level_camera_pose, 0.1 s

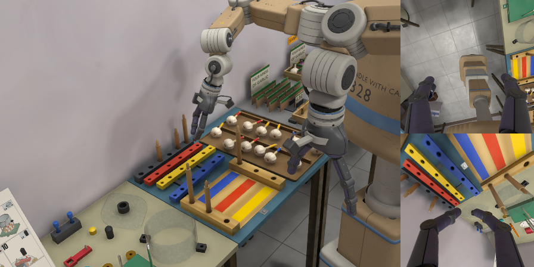R -80 778 1201, -38 92 -9, 16 -3 -99, 22, tips 0 -20 146, 0 19 147. L 179 564 660, 0 100 0, -56 0 83, 126, tips 0 75 146, 0 -74 147. Base. Camera 994, -4 54 84, 100 8 0
R480695550462592491516497401022t500500500i500500500 L545641415500600500444500583126t500500500i500500500 B500500500

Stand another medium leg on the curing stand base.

R477695565460591490521498402022
